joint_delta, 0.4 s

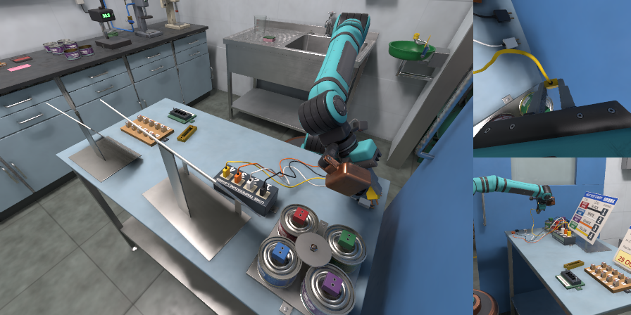R joints -26 5 95 46 76 3, 596 433 164, -20 67 -71, -15 70 70, 24. Base. Camera 1059 502 584, -45 -59 -67, -78 63 -2

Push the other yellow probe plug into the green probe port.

R498543413457532999476 B500500500
